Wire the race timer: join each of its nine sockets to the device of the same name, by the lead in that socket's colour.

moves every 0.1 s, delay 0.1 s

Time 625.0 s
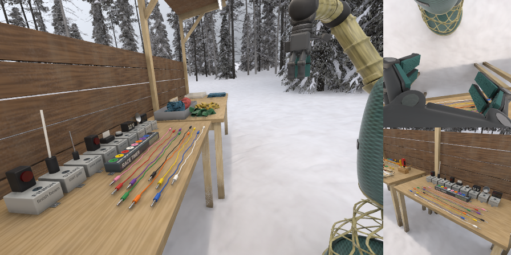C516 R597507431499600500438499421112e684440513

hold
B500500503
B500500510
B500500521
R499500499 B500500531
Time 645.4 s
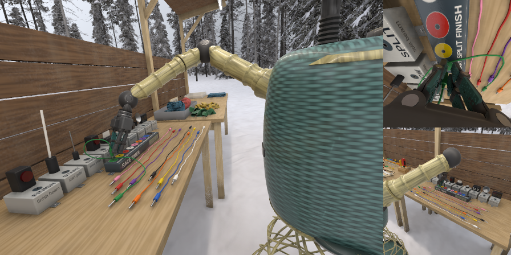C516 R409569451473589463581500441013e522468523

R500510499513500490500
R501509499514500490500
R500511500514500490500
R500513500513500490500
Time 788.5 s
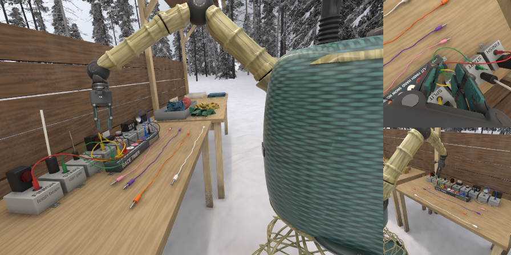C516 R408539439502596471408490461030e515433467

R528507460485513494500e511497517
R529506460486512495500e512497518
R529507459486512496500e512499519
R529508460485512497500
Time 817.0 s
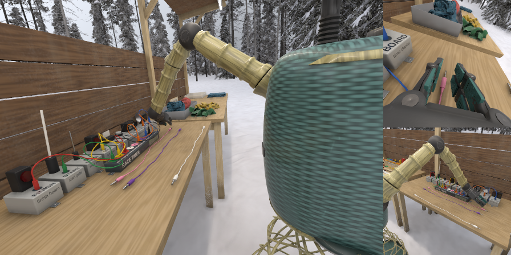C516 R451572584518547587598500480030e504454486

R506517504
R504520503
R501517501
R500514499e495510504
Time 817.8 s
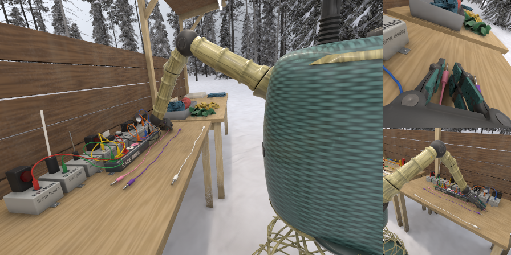C516 R452582585518547587598500480021e499461488

R501503500499501500490
R501503500499501500490
R501503500500500500490
hold
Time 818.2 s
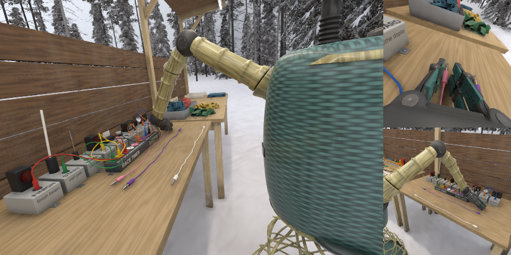C516 R452582585518547587598500480021e500461488

hold
R500503500499500500493
R500503500499500500493
R501503500499500500493
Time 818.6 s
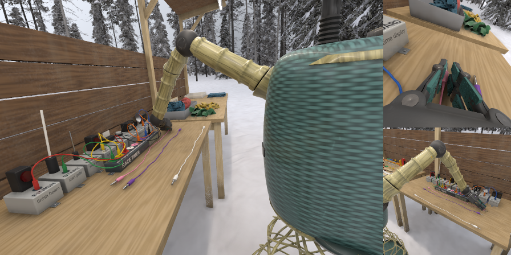C516 R452582585518546587598500480013e499461488

hold
hold
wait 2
R499491497497500500500
R498479494495500501500
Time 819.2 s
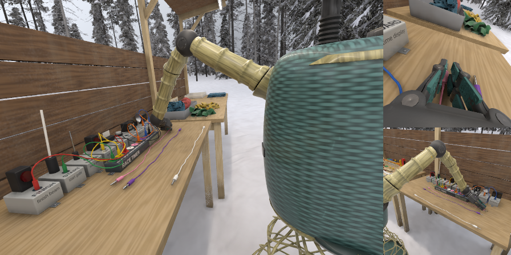C516 R452582585518546587598500480012e499461488

R497464492492501504500e531467509
R497458490488502507500e543462517
R497452491485503509500e552461521
R496449491484504510500e557466524
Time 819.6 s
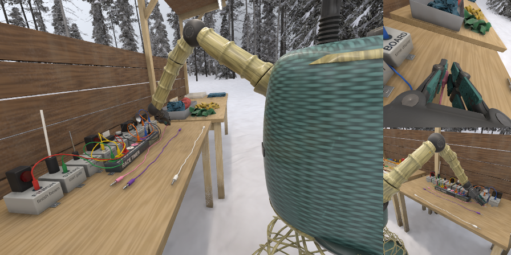C516 R451569582516557580598503479012e512448491

R495447490484505509500e556473526
R495448489484505509500e551480525
R492452485484506509500e543486521
R490455479484507509500e535492517
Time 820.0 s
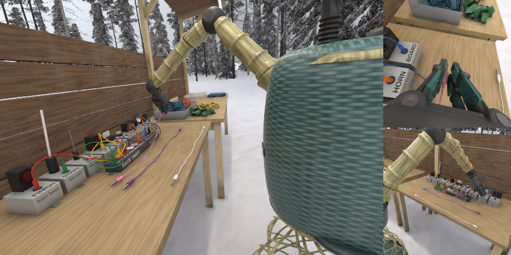C516 R449547577511577563595510471012e535436502

R488462472484508509500
R486470468485509509500
R484480464485510508500
R483488461485510508500
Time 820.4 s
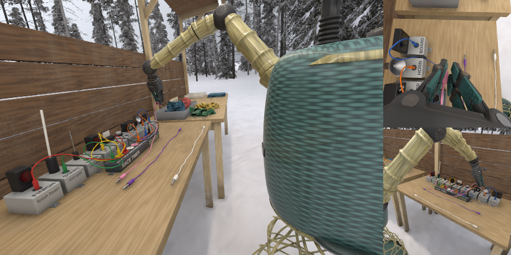C516 R444530566506590542589514457012e547433507

R483494458486511509500
R483497456486511509500e505502506
R483498455486511509500e505502507
R483499455487512509500e505500504
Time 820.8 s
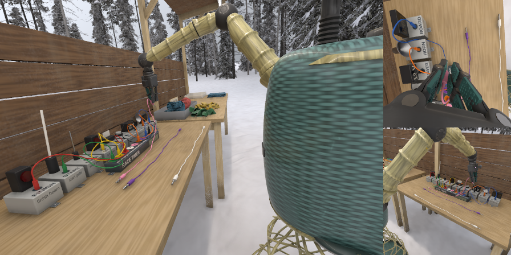C516 R437526548499598522579514441012e549433509

R483500454488512510500e505499501
R483500452488511510500
R484500452488511510500
R484501452489511510500
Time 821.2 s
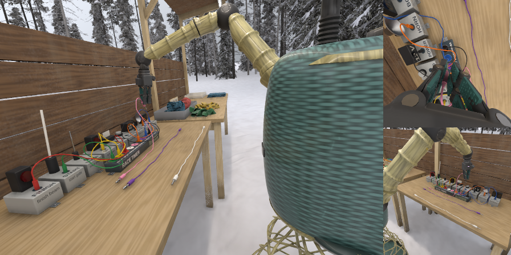C516 R430526528487599505566512425012e550432509

R485505452489511510500
R486509453489510510500
R487521457489509510500
R489534464490509510500
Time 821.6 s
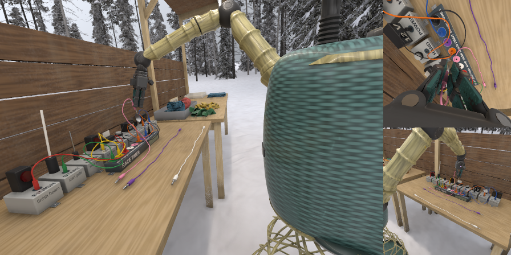C516 R423528508473596492551508415012e552430507

R493544476490508510500
R498548486491507508500
R501547494494504505500
R501541498
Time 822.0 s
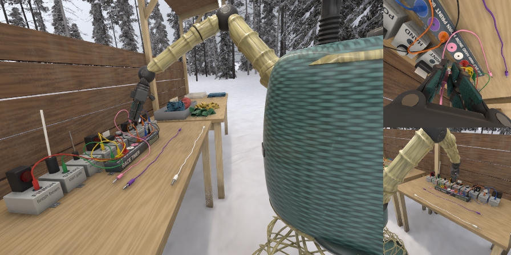C516 R420545496459589483540501408012e549434511

R501532499
R501523499
R501513500
hold
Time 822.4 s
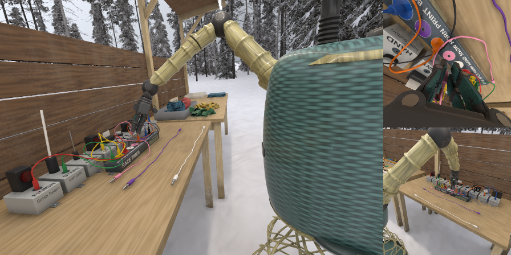C516 R420559496457588482539500408012e544440514

hold
hold
hold
hold
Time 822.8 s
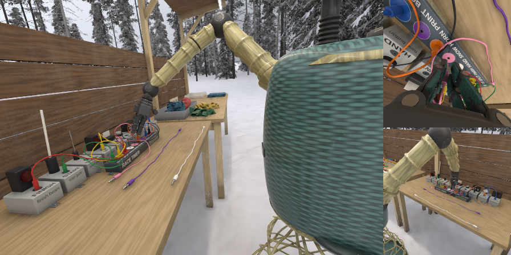C516 R421560496457588482539500408012e543440514

hold
R500506499
R500513499
R500514500
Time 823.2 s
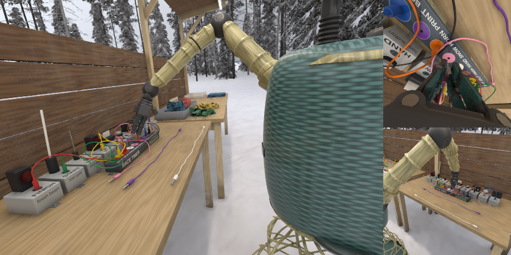C516 R421561496457589482539500408012e543440514

R500511500
R500508499
R500507499
R500505500
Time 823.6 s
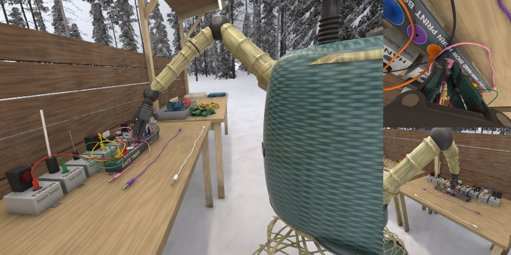C516 R420567496457588482539500408012e540442514

hold
hold
hold
hold
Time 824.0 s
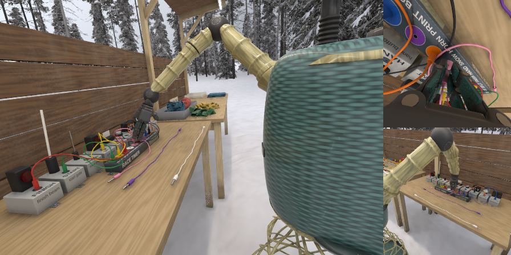C516 R420568496457589481539500408012e540443515

hold
hold
hold
R500504500502500495500
R500508500505500489500
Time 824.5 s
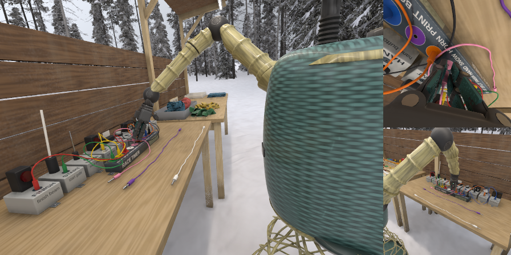C516 R421568496458589482539500408012e540443515

R499510500506501486500
R499511500507501485500e470498471
R499513500507500484500e469502472
R499515500506500485500e468505472
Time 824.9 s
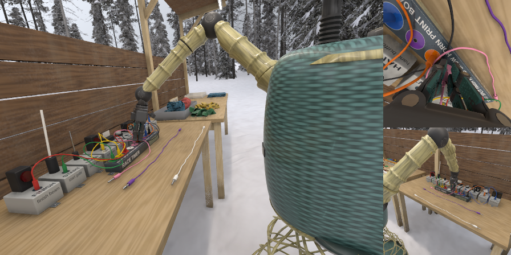C516 R420570496476596490539500408013e531441505

R499517500504500490500e476506481
R500516501e486506492
R500517501e490507497
Re491506498
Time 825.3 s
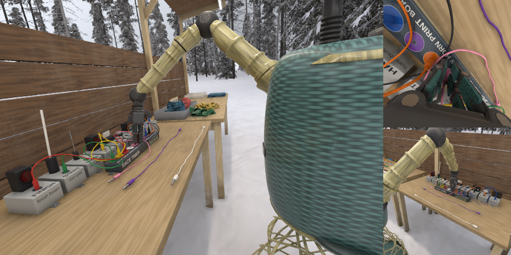C516 R420572496485599493539500408013e523442498

hold
hold
R500507501
R500498501
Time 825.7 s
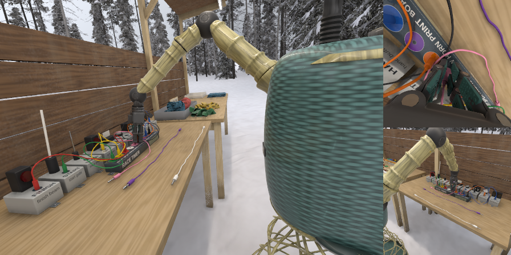C516 R420572496485599493539500408013e524442498

R500496500
hold
hold
R500497500501500500515
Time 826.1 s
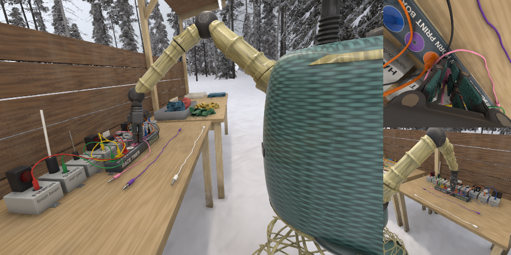C516 R420572496488599494539499408013e523442497

hold
R500497500
hold
hold
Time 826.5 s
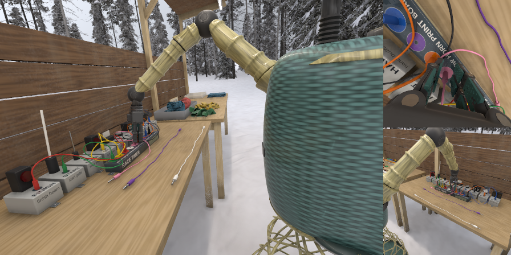C516 R420571496487599495539500408028e523441496

hold
hold
R504488501500500500494
R507477503499501500500
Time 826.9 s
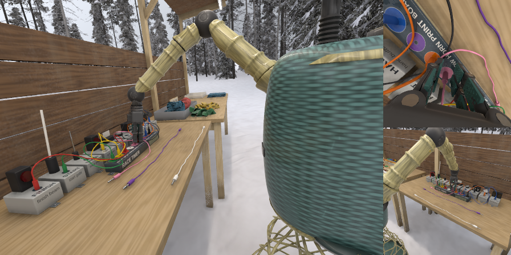C516 R420571496488599495539500408028e523441496

R509470503499505500500
R509471503499510499500
R507473502499514498500
R507476502499517498500
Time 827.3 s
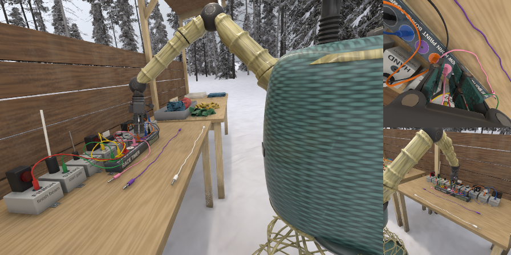C516 R424558497488599495529498404022e530435495

R507477500498519498500
R507477497498519498500e508486484
R506477494499519498500e507486481
R506478491499519497500e506486478
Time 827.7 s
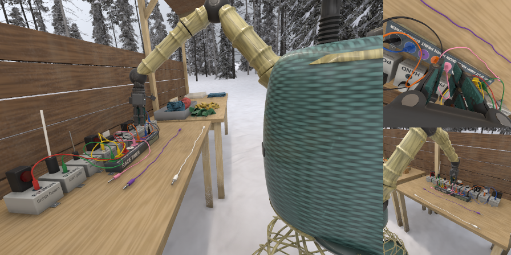C516 R427548497489599495501495400022e535428488

R506480488498519497500e504486474
R505483484498519498500e503487472
R504487481499519498500e501488471
R504490479499519498500
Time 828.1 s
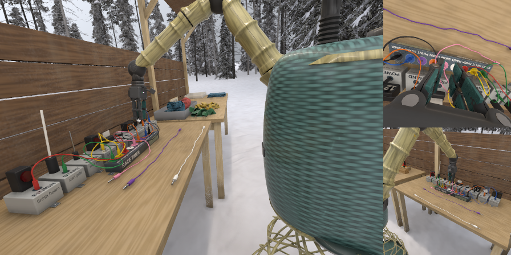C516 R430540491491599496471493404022e537422477

R503493477499519498500
R502495476499519498500
R501497475499519498500
R500500475499518498500
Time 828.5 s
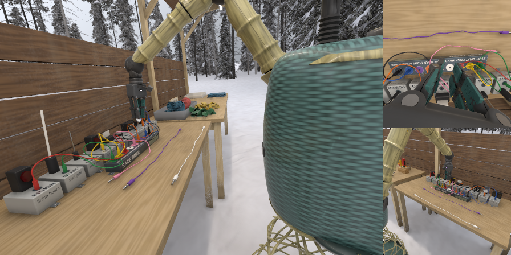C516 R431537481493600497445493417022e536417463

R500502476499518498500
R500503476499519499500
R500505476500519499500
R501508477500519498500
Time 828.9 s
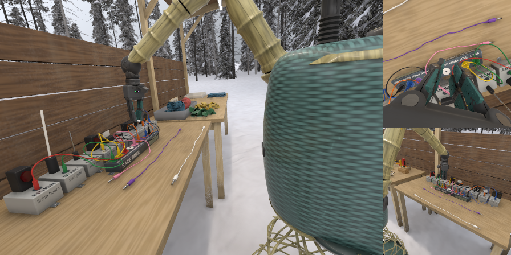C516 R431538470494600497423494436022e534416449

R500513479499519498500
R500516482499519499500
R500518485499519499500
R500519486500519499500
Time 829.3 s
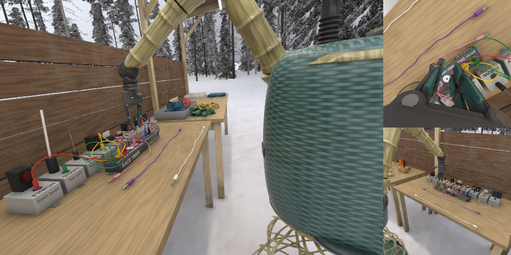C516 R431544462496600498408495461022e530418435

R500522489500519498500e487510483
R500524493500519498500e488509497
R501524497500519499500e487509498
R501524498500519499500e487509499
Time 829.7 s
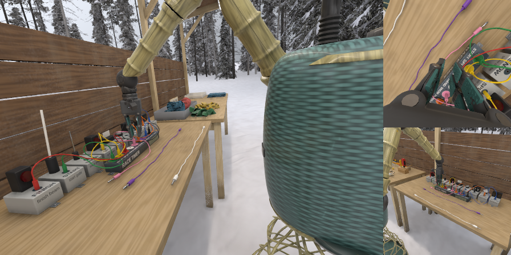C516 R431554458498600499401498490022e524422429

R500523497500519499500e487509502
R499523499500519499500e487509505
R500525501500519499500e487510505
R500524500501517499500e486511499
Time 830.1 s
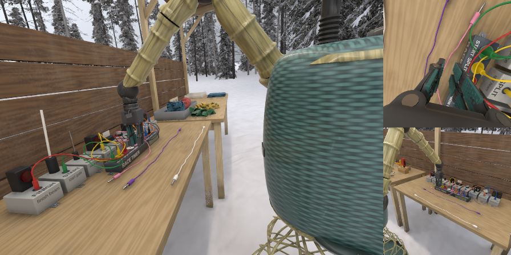C516 R431564457500600499402500520022e518426429

R500523499501510500500e487511497
R500519499
R501512500
hold
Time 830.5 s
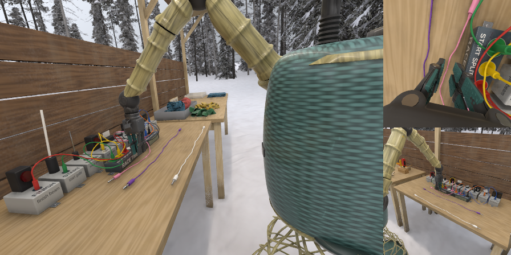C516 R431574457500600500405500532022e513431429

hold
hold
R500509500
R499518500
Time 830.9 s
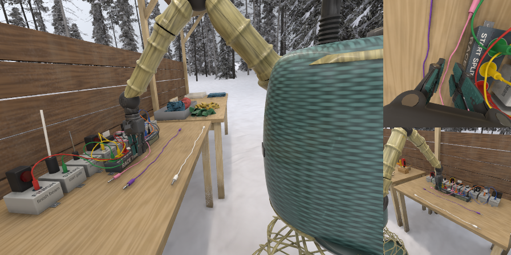C516 R431574457500600500405500532022e512431429

R499522500
R499521500
R500516500
R500511500
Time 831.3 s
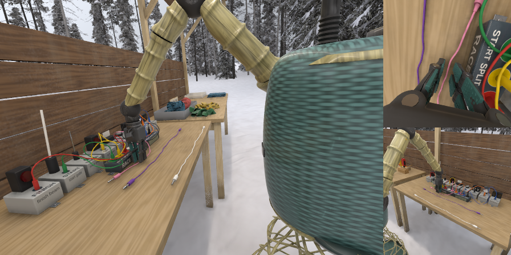C516 R431584457500600500405500532022e507436430

R500506500
hold
hold
R500503500500500500490
R500503500500500500490
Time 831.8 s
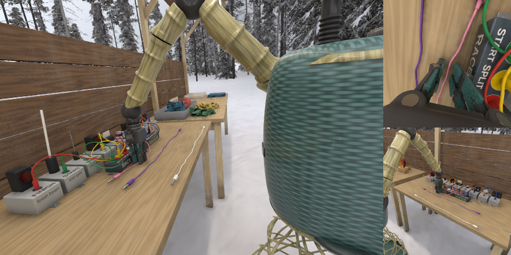C516 R431585457500600500405500532022e506437431

R500503500500500499490
R500503500500500500488
hold
hold
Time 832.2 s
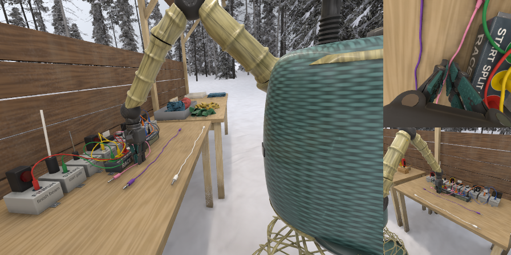C516 R431585457500600500405500532004e506437431

hold
hold
hold
hold
